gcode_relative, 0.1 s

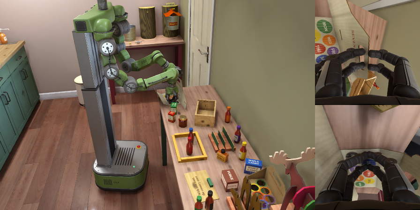R 466 -16 840, -5 16 -99, -94 -35 -1, 0, tips 18 -5 146, 18 5 146, -18 5 147, -18 -5 147. L 519 91 987, 61 23 -76, 71 27 65, 4, tips 18 8 125, 18 -12 133, -18 -13 133, -18 9 126. Base. Camera 567 -1768 1879, -10 85 -52, 99 9 -4

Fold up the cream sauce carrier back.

T2 G91 G1 X-3.5 Y-0.7 Z-0.7 A0.1 B-1.1 C0.0 S0.0
